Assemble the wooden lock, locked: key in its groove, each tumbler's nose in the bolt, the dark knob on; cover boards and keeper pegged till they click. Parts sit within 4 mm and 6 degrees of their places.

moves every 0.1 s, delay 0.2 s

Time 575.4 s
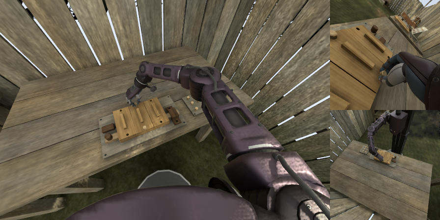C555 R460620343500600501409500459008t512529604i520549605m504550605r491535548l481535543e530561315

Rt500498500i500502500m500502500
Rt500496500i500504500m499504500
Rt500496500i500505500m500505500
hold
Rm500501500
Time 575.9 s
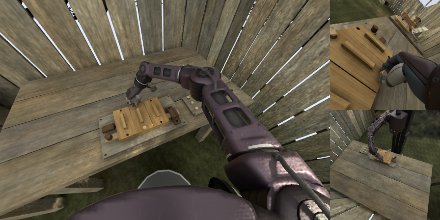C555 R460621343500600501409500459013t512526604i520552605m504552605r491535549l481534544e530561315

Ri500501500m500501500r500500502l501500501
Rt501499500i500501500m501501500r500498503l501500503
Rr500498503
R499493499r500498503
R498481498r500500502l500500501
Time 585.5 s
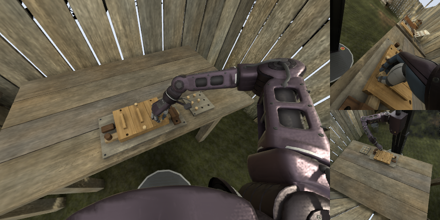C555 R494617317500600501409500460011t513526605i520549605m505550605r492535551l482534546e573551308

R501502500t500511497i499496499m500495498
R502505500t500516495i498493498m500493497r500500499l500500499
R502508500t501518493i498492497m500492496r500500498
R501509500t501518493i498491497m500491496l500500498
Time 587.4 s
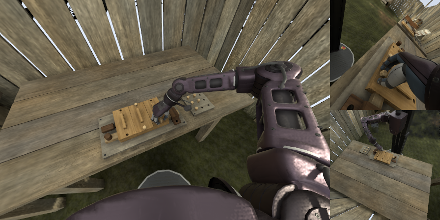C555 R495620317500600500409501460024t512521604i521557605m506558605r492534551l482533546e573553308

R499493499i500499500l500500501
R498483499r500500502l500500501
R497479498t500505500i500496500m499495500r500500503l500500503e501486499
R498486498
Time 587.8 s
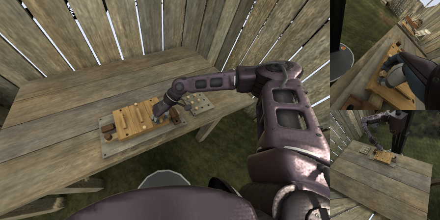C555 R495619317500600500409500460023t513522604i520557605m506557605r492534553l482533548e573552308

R498494499i500495500m500495500
Rt500504500i500496500m500495500
Rt500504500i500496500m500495500
Rt500504500i500495500m500495500
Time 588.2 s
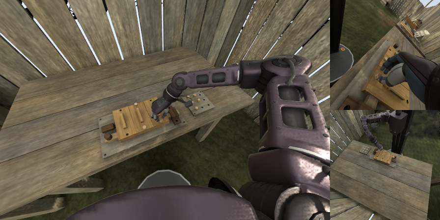C555 R494614317500600501409501460013t513527604i520553605m505552605r492534555l482533550e573548308

R499501499t500505500i500495500m500495500
Rt500505500i500495500m500495500
R499504499t500505500i500495500m500495500
R499508499t500505500i500495500
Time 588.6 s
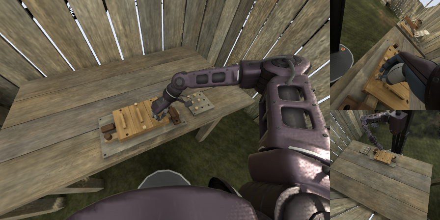C555 R494614317500600500409501460003t513531605i520547605m505546606r492534556l482533550e573548308

R499511499t500505498i499498499m500497498l501500499
R500512499t500509496i498495498m500495497r500500498l501500498
R500516499t501509497m500496499
R500519499i499497499r500500497l500500498
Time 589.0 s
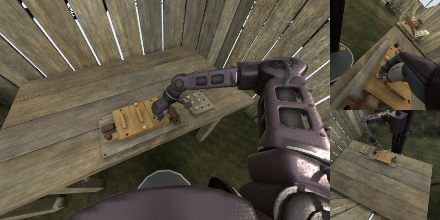C555 R494616317500600501409500460000t512534605i520543605m505541604r492534556l482533550e573550308

R498516500l500500498
R499515500r500500498
Rr500501498
Ri500498499l500501499
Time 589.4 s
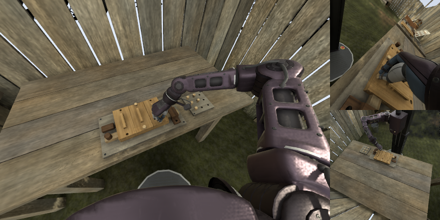C555 R494618318500600502408501460000t512533605i519542605m505539604r492534553l482533547e572552309

R499515501
R500513501
R502502503
R506490506498502500500m500499500e507492496
R519482515499506500500t501503498i500503500m500504500r500500501l500499501
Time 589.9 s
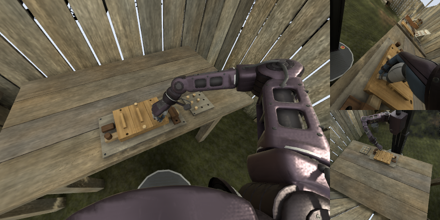C555 R494618317500600502408501460000t512533605i520542604m505539604r492535551l482534546e572551309

R532479522500509500500t499491500i500510501m501512501r500499502l500500501
R541485527500511500500t499484500i501515501m500518501r500499504
R544494529500512500500i500514501m500516501l500500501
R543499530500512500500i500509500l500500501e523502484
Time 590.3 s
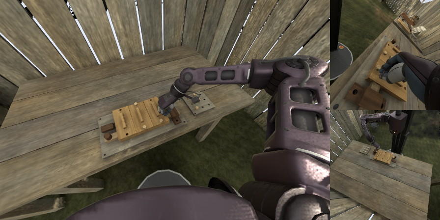C555 R504611323500600501405501467002t513532604i520548605m506547605r492534552l482534547e579547305

R543501531500512500500l500499503e519502486
R544500531500512500500t500498500e516501487
R544501530500512499500
R544499531500512499500
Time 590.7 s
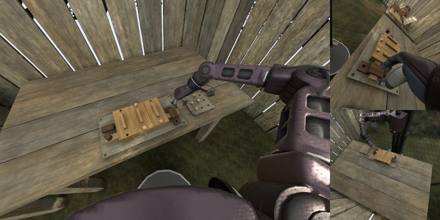C555 R521612335500600500401500484027t512520604i520559605m506560606r492534555l482533549e588550298

R543500531500512499500
R543503530500512500500
R541508528501511500500
R531515521501509500500e499508501
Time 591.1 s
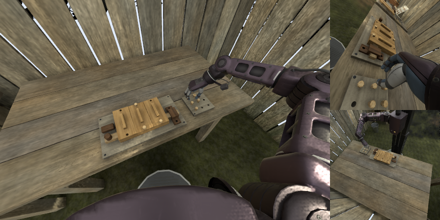C555 R539612347500600500400500500028t512519605i520559605m506560606r492534555l482533550e592551295

R518520512500506499500
R506515505
R500507501
hold
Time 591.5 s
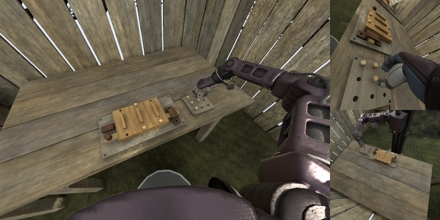C555 R550618355500600500401500511028t512519605i520559605m506560606r492534555l482533550e592555295

hold
hold
R499508499501500500500t500504499i500498499m500498499
R499517499501499500500t501506499i499497499m499497499r500500498l501500498
R499522499t500503500i500499500m500498500r499500500l501500500
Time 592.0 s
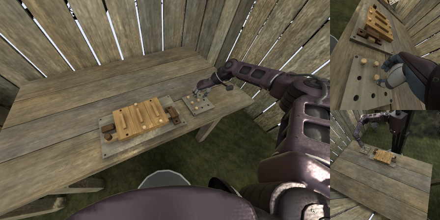C555 R550619355500600500401500511028t512519605i520559605m506560606r492534555l482533550e591556295

R499519499t500503500i500499500m500498500r500500499l500500499
R499511499i500499500m500499500r500501498l500500498
R499504499t500501500i500500501r500500501l500500501
Rt500498500i500500501
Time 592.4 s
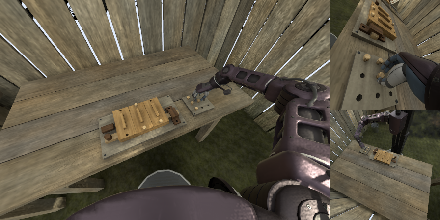C555 R550626355500600500400500510022t513523604i520558605m505557605r492534554l482533550e590560296

Rt500503500i500496500m500496500l500500502
Ri500494499
Ri500494499m500496500
Rt500503500i500495500m500496500
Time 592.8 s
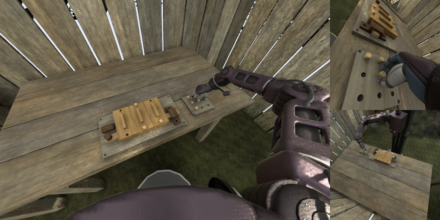C555 R550627355500600501401500510020t513524604i520557606m505556605r492534555l482533550e590561296

Rt500498500m500496500
Ri500502500m500498500
Rt500504499i499499499r500500499l500500499
Rt500507498m500501499r500500498l501500498
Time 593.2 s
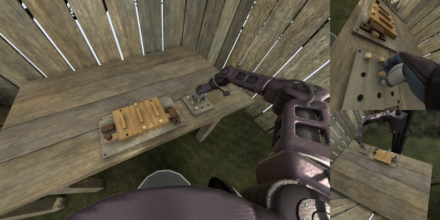C555 R550627355500600501400500510013t513526604i520551605m505551605r492534555l482533550e590561296

R499498499t500505499m500499499
R499490499r500500498l501500498
R499480499r500501498l500500498
R497465499e505482498
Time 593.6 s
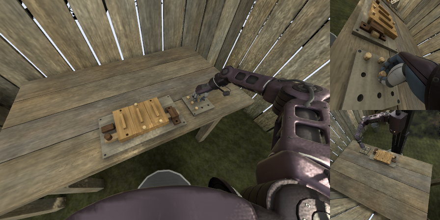C555 R550627355500600501400500510013t512527604i520552605m505552605r492534554l482533549e590561296

R493456499500499500500l500501499e504476498
R478457497500496500500
R462466497500492500500
R449481496500489500500
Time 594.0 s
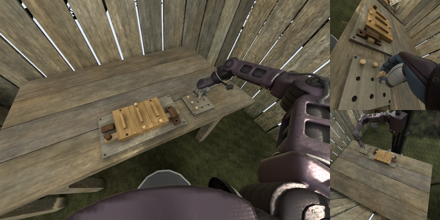C555 R549615355500600501400500510013t512526604i519552605m505551605r492534552l482533547e591554295

R443492496500488500500e473495521
R441499495500488500500e469497522
R441500496500488500500e466499521
R441500496500488500500e462501521
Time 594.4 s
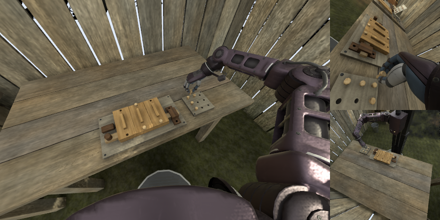C555 R531607354500600501400500497013t512526604i519552605m505551605r492534552l482534547e585550300

R441500495500487500500e459503520
R441499495500487500500e456503518
R441500495500488501500e453503516
R441503495500488501500
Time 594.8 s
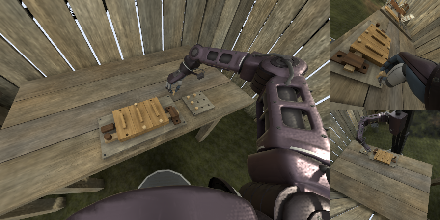C555 R509606353501600501402501480013t512526604i519552605m505551605r492534552l482534547e570549309

R444507496501488500500
R458514497501491500500
R474520497500495500500
R489516498
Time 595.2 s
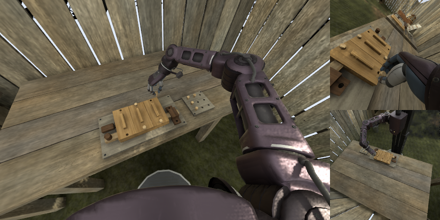C555 R486607351500600500407500463013t512526604i519552605m505551605r492534552l482534547e550552315

hold
R499500499501500500500
hold
hold
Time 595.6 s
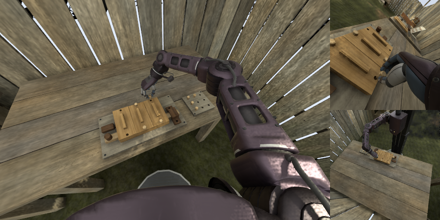C555 R479613351500600500409500459013t512526604i519552605m505551605r492534552l482534547e543557315

R500504500
R500508500
R499510500
R499507499
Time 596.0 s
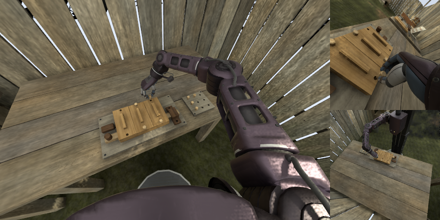C555 R479613351500600501409500459013t512526604i519552605m505551605r492534552l482534547e543557315

R499504499
hold
hold
hold
